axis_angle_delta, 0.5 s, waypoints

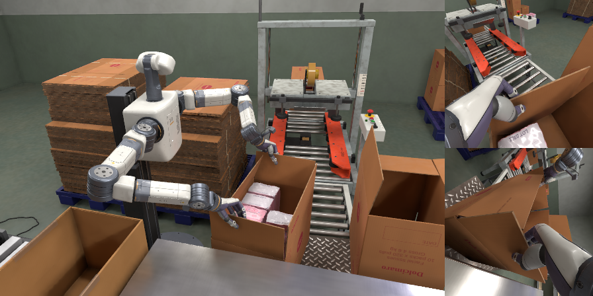R 491 -401 279, 54 -13 -83, 23 97 0, 0, tips 16 38 124, 22 51 124, 3 51 126, -13 50 122, -28 49 109. L 608 104 277, 42 -24 -88, -29 -95 12, 0, tips 15 -38 124, 21 -51 126, 4 -51 125, -12 -49 122, -28 -49 109. Base. Camera 676 -1439 1143, -19 87 -45, 98 20 -4

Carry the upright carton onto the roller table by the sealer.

right position: -0.2 0.1 5.5; rotation: 0.17 -0.84 -0.51 0.7; thumb: 0.5 4.1 -2.5; index: -0.2 -2.0 -1.1; middle: 0.2 -1.5 -0.8; ring: 0.2 -0.8 -0.4; little: 0.1 -0.2 0.0
left position: -0.6 -1.6 5.7; rotation: -0.77 -0.63 0.00 0.5; thumb: 0.5 -4.0 -2.3; index: -0.3 2.9 -1.6; middle: 0.0 0.4 -0.2; ring: 0.2 1.0 -0.5; little: 0.1 0.1 -0.1
base: 0.0 0.0 0.0
